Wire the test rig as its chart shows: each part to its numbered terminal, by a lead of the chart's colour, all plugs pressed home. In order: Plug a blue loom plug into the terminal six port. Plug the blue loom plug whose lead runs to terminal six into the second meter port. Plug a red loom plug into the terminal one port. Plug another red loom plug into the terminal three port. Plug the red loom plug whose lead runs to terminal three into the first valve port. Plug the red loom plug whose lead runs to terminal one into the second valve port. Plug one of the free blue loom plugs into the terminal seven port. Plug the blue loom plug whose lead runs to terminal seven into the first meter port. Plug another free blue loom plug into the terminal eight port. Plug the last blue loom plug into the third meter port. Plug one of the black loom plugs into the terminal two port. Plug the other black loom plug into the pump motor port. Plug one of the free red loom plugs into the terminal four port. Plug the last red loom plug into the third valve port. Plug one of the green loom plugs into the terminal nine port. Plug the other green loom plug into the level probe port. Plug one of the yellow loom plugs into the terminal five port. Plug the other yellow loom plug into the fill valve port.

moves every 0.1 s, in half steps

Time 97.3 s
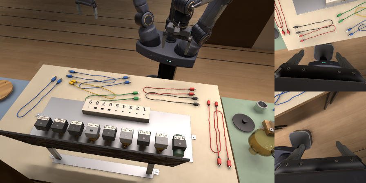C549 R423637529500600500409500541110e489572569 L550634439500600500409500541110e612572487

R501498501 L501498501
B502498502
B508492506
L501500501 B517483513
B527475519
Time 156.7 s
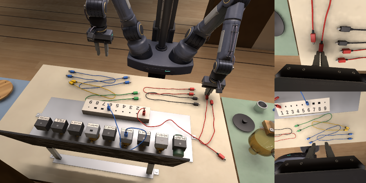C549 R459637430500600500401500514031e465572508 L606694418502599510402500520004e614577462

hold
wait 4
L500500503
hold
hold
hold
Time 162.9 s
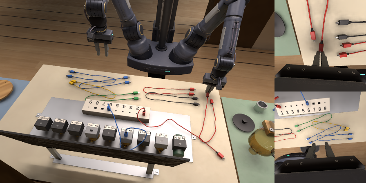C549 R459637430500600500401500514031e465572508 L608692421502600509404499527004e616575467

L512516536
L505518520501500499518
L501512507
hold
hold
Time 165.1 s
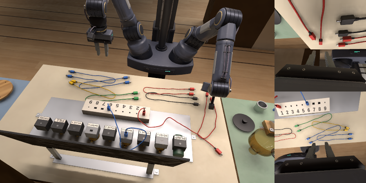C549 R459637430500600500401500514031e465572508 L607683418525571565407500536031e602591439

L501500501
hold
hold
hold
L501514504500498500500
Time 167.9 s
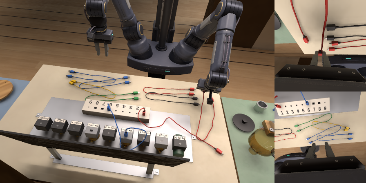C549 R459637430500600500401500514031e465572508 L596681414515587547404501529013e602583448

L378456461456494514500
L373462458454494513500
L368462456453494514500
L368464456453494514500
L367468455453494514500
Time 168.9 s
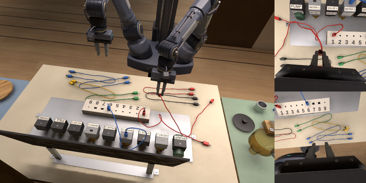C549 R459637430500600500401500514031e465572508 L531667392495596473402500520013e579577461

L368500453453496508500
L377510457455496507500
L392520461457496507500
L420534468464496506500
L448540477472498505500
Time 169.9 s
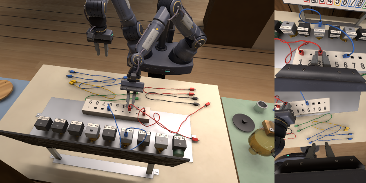C549 R459637430500600500401500514031e465572508 L494677378489571431401500515013e541592471

hold
L501500501
L501500501
hold
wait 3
L504498502
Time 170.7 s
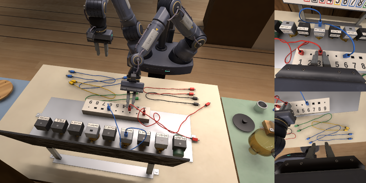C549 R459637430500600500401500514031e465572508 L494677378489571431401500515013e541593471

hold
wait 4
L503500500
L503506500
L501510499
L501510499
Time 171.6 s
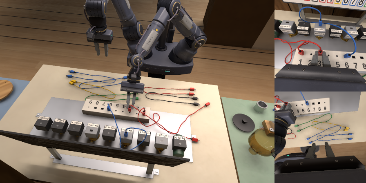C549 R459637430500600500401500514031e465572508 L494678378489571431401500515013e540593470

L501508501
L501510501
L501510501
L501512501
L503514500
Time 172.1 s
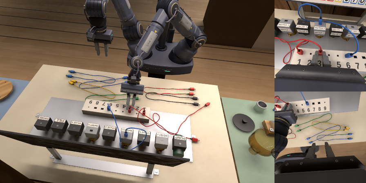C549 R459637430500600500401500514031e465572508 L494681378489571430401500515013e539595470

L503516500500500500500
L503518500
L503522500
L503526500
L503524500
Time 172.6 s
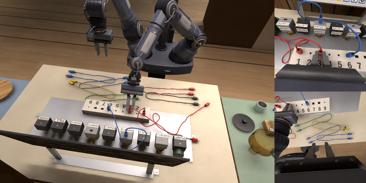C549 R459637430500600500401500514031e465572508 L494683378489570429401500515013e537596471

L503528500
L503532500
L501500499500500500500
L501500499503500500500
hold
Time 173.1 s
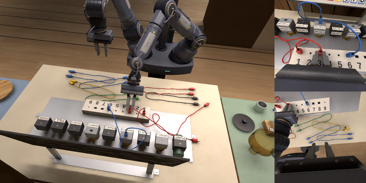C549 R459637430500600500401500514031e465572508 L494683378489569429401500515013e537596472

hold
L501500499500500500500
hold
L501498501
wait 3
L501498501500500500518
hold
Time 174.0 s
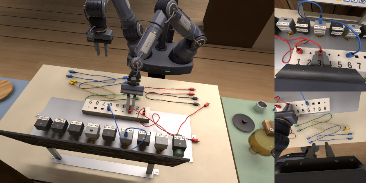C549 R459637430500600500401500514031e465572508 L494683378489570430401500515013e537596471

hold
hold
hold
hold
hold
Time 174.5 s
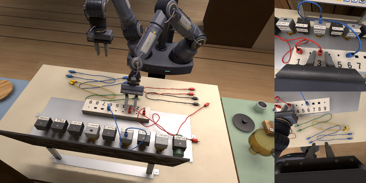C549 R459637430500600500401500514031e465572508 L494683378490570430401500515031e537596471

L504490507504500499500
L505476514510500499500
L508454526520500498500
L512438536530498497500
L516420543544500494500
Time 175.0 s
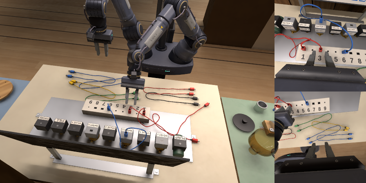C549 R459637430500600500401500514031e465572508 L496673383492581442401500514031e547589467

L517410547555500492500
L517412544558500492500
L514424541554500493500
L510444531543500493500
L509462522528502495500
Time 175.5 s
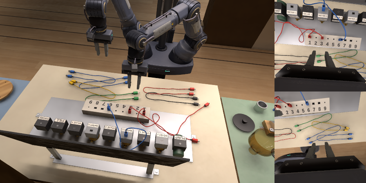C549 R459637430500600500401500514031e465572508 L499655392497598479401500514031e559588456

L505480514517502498500
hold
hold
hold
L503498500
B505495500
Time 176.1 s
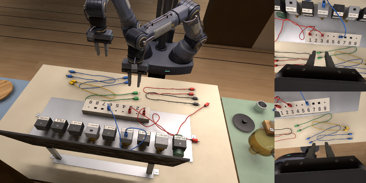C549 R459637430500600500401500514031e465572508 L499653393498599486401500515031e559589454

B516485500
B527474500
B534468500
B532469500
B525476501
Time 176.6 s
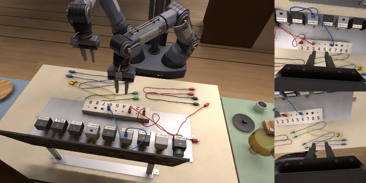C549 R443637417500600500401500514031e451572497 L483653381498599486401500515031e545589443

B512488501
hold
hold
hold
hold
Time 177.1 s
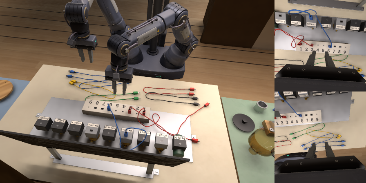C549 R442637417500600500401500514031e448572495 L482653380498599486401500514031e542589441

hold
hold
hold
L517502503503502500500
L534506507507506499500
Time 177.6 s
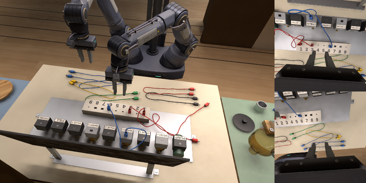C549 R442637417500600500401500514031e448572495 L483653380498599487401500515031e542589440

L563512512511512498500
L589516516519518496500
L611520519523522495500
L627524521526524492500
L631526523527526491500
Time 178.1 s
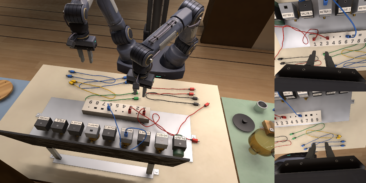C549 R442637416500600500401500514031e448572495 L509659384502600505405500533031e558584438

L637526523527526488500
L635526521527526488500
L634526523526526487500
L632526521525526485500
L634526523523526484500
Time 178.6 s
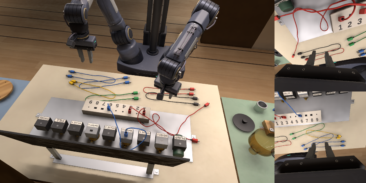C549 R442637416500600500401500514031e448572495 L543666390516595526416500554031e573582436

L635528521523526484500
L631526520522526482500
L631526520520526481500
L631528520519526479500
L628532520521526478500
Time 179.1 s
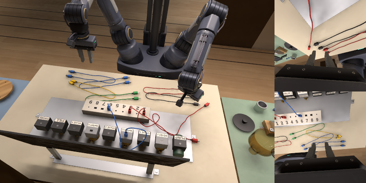C549 R442637416500600500401500514031e448572495 L577673395538585537430500572031e581583435

L622536519519528477500
L610538518518526478500
L590536514513522482500
L558528509509516486500
L534520507505510490500
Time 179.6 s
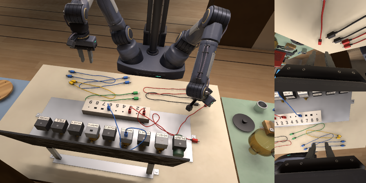C549 R442637416500600500401500514031e448572495 L600682398558572538445499584031e584586431

L517510503500506494500
L508506503500502497500
L504502502
hold
L501500501
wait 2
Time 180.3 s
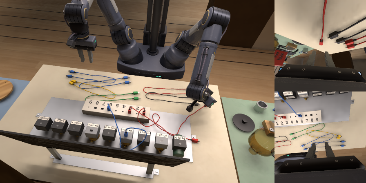C549 R442637416500600500401500514031e448572495 L601683398559571538446500584031e584587430

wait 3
L499498501
hold
hold
L500500503
hold
L500502503
L501512501
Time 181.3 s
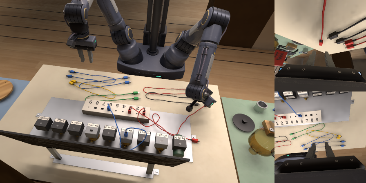C549 R442637416500600500401500514031e448572495 L601683398559571538446500584031e584587430

L503526503
L504540504501500499500
L505550506
L504542504
L503526503
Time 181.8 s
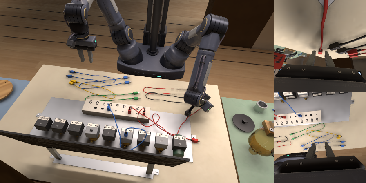C549 R442637416500600500401500514031e448572495 L602694399560570538446500584031e582592425

L500510503
hold
hold
L500498500500500500469
hold
L501500501
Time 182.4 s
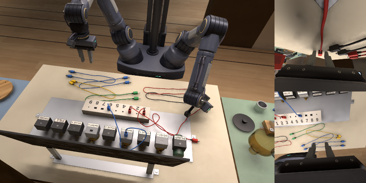C549 R442637417500600500401500514031e448572495 L602695399560570538446500584028e582593424

hold
hold
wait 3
L499488501496500504500
L496476498494500508500
L489454494490498515500
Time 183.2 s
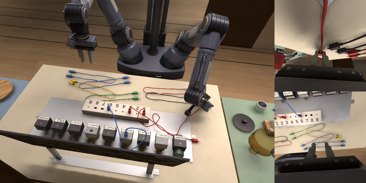C549 R442637416500600500401500514031e448572495 L602693399559572537446500584013e583591426

L482436490488496519500
L469416482485494525500
L458404473481492529500
L445394464478492532500
L439394461479490530500
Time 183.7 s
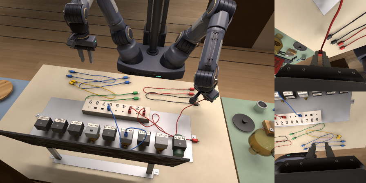C549 R442637417500600500401500514031e448572495 L592671393538589527442500581013e591580441

L435392460478490529500
L432390457476490530500
L431392458476490530500
L431392458476490530500
L432392457475490529500
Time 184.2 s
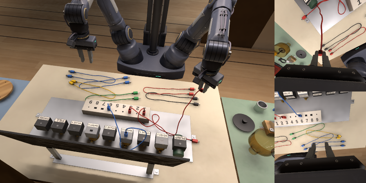C549 R442637416500600500401500514031e448572494 L576646383514598512435500576013e593576450

L433394458475490529500
L431394455474490527500
L428398455474490527500
L421414451474492527500
L414432444472494526500
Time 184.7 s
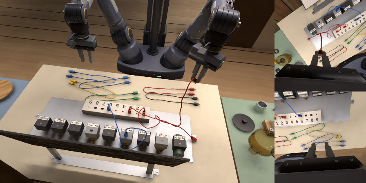C549 R442637417500600500401500514031e448572494 L556618369487598487429500570013e590575449

L402452436471496527500
L396470433472496526500
L391484427472498526500
L386490426472500526500
L384494423471500527500
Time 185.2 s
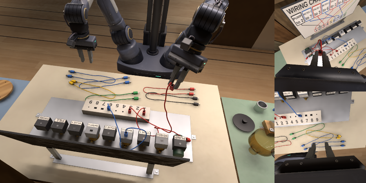C549 R442637416500600500401500514031e448572495 L529610351466587464427500568013e581579441

L389496426472498526500
L397508432474500525500
L413524442477502519500
L439550458481504515500
L467576479488506511500
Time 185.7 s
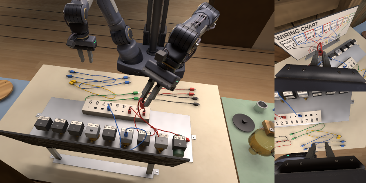C549 R442637416500600500401500514031e448572495 L506613336452572450428500569013e573586432

L494606497496510504500
L514626509500512500500
L522636515501512499500
L524632516501512499500
L522626518503512497500
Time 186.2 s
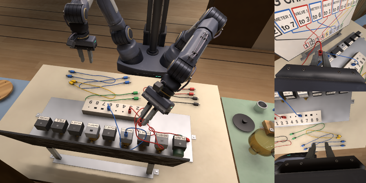C549 R442637416500600500401500514031e448572495 L506642336446569452434500575013e581589428

L524618516502510496500
L519600515500508497500
L514578512501506499500
L511552509
L507528504
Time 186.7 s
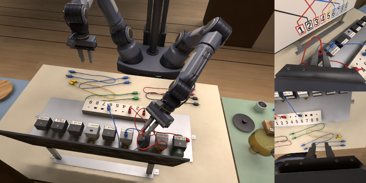C549 R442637416500600500401500514031e448572495 L510669339444571458440500580013e586596422

L504512504
L503506503
L503504503
L501502501500502500500
L501500501
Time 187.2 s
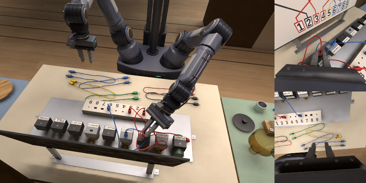C549 R442637417500600500401500514031e448572495 L511671339444571458440500580013e587597421

hold
hold
hold
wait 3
L503504503
L503508503
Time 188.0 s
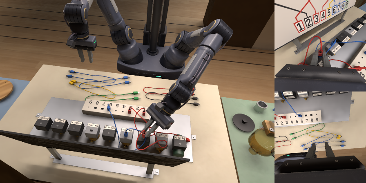C549 R442637416500600500401500514031e448572495 L511672339443571458440500580013e587597421

L503512503
L503510503
L503510503
L501510501
L501510501
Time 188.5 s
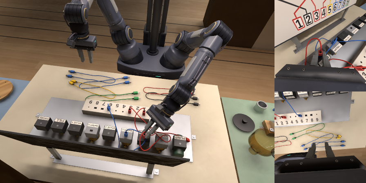C549 R442637417500600500401500514031e448572495 L511674339443571458440500580013e587598420

L501512501
L501516501
L501518501
L501522501
L501524501
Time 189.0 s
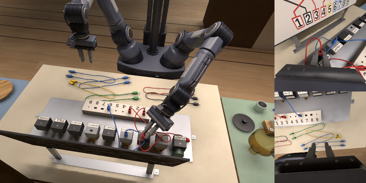C549 R442637417500600500401500514031e448572494 L511675339443570457440500580013e588599419

L501528501
L501530501
L501534501
L501538501
L500500500501500499500
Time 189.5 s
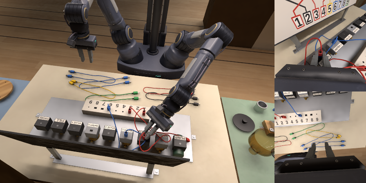C549 R442637417500600500401500514031e448572494 L511676339442569456440501580013e589600419

L501500501503500497500
hold
hold
hold
hold
L501502501501500499500
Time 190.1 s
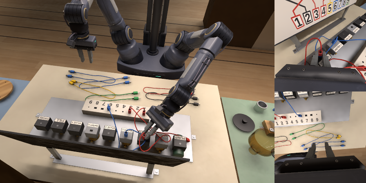C549 R442637416500600500401500514031e448572495 L511676339443570457440501580013e588599419

L501506501
L501512501
L503516503
L503522503
L503526503
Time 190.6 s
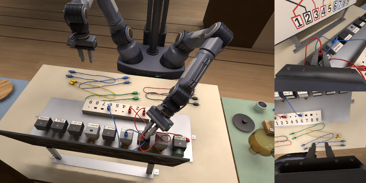C549 R442637417500600500401500514031e448572494 L511676339442569456440501580013e588600419

L503528503
hold
L503528503
hold
hold
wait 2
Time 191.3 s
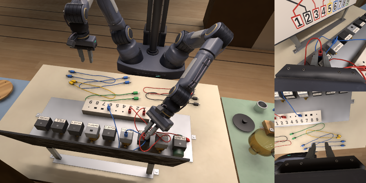C549 R442637417500600500401500514031e448572494 L511676339442569456440501580013e589600419

hold
L501514501
L501504501
L501502501504500496500
hold
